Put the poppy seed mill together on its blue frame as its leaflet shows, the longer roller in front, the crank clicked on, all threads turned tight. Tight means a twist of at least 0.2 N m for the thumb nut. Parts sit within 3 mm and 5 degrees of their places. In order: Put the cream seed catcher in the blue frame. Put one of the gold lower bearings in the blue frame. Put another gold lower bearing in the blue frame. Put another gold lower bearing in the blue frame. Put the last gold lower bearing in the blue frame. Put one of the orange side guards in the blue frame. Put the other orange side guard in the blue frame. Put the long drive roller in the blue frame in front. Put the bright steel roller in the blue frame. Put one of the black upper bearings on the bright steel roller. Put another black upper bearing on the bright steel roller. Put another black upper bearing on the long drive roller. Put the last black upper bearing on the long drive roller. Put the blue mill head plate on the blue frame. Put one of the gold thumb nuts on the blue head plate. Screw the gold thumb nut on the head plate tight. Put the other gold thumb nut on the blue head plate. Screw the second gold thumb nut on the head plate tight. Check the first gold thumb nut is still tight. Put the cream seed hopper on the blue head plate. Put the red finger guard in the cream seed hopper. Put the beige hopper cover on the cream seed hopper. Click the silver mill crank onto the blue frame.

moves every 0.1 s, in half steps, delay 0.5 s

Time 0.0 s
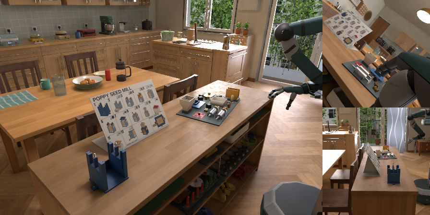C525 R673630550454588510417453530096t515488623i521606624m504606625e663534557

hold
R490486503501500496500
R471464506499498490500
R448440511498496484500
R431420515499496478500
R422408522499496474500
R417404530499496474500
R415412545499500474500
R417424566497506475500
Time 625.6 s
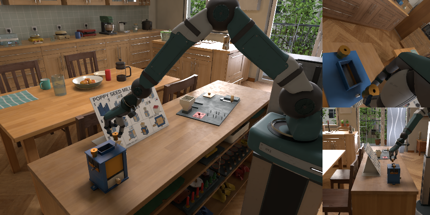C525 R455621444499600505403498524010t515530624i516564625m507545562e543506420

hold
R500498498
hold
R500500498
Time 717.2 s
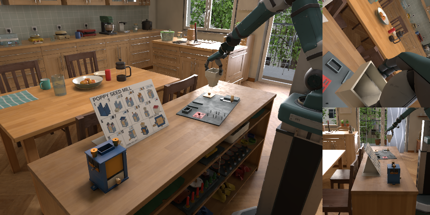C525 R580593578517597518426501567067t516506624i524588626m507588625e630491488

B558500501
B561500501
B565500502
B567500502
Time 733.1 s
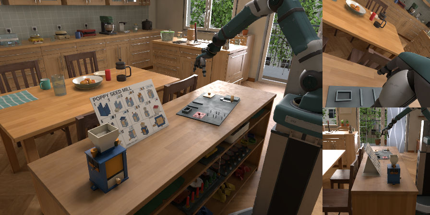C525 R559594579489599495461500592071t515488623i516603625m506544574e619496493

R502630500t500511500i500488500
R504624501t500512500i500488500
R504612501t500511500i500488500
R502584500t500509500i500495500
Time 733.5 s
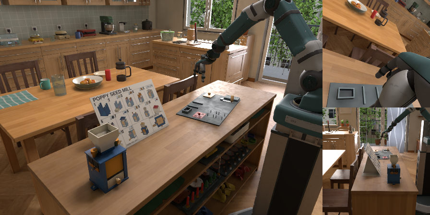C525 R559606580489599495461501592053t515500625i516590626m506544574e616501497

R502558500t500509500i500496500
R502530500t500501499i500496499
Rt501513497i502482496m500500498
Rt500503500i500497500m500499500
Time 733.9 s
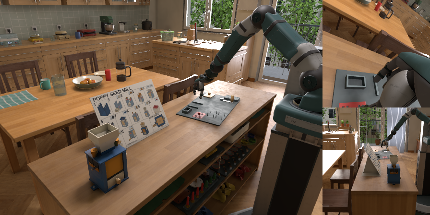C525 R559634580490599495461501592032t515513625i516576625m506544574e609515508

Rt501517496i501488496m500500498
R502504500500502500500t499496501i498507502m500500501
R516522502500504502500t499495502i498508502
R528540506500508502500t499492502
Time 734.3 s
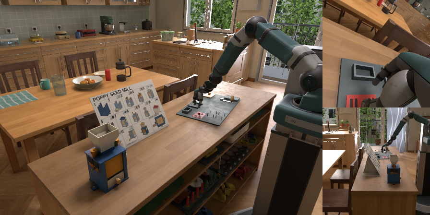C525 R559648580490599495461501592019t515523624i516569625m506544574e607524513

R526550505500508502500i500504501
R516550504i500501500
R508542501500502500500
R504530501
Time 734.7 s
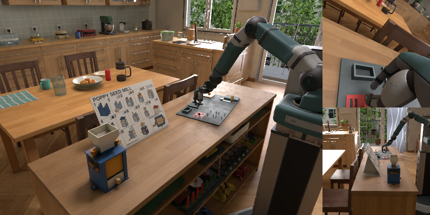C525 R560648580489599495462500592002t516534622i516558623m506544573e607525513

R502516500
hold
hold
hold
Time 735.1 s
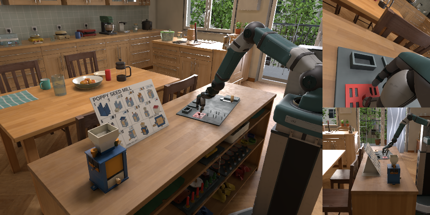C525 R564658581488599495466500594015t515526624i515568626m506544574e607531517

Rt500504500i500495500
hold
Rt500504500i500495500
Rt500503500i500495500
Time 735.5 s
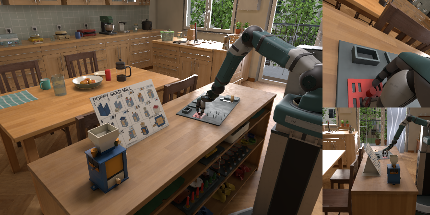C525 R565662581488599495466500594015t515526624i515567625m506544574e607535518

Rt500503500i500495500
Rt500503500i501495500
Rt500503500i501494500
Rt500501500i500498499
Rt501504499i501495498m500500499
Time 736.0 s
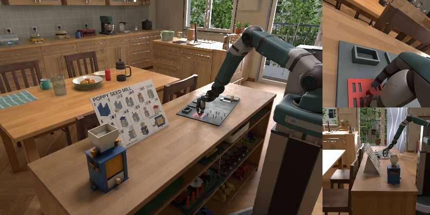C525 R565662581488599495466500594008t515530624i515562625m506544574e607535518

Rt501509497i501491496m500500497
R500486500
R500458500m500500497
R500424500m500500497
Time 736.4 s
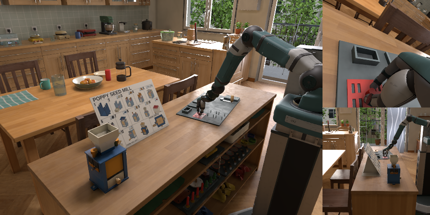C525 R565662581488599495466500594004t515532624i516558626m506544574e607535518

R500396500m500500497
R500378500m500500497
R500368500
R498364500m500500497
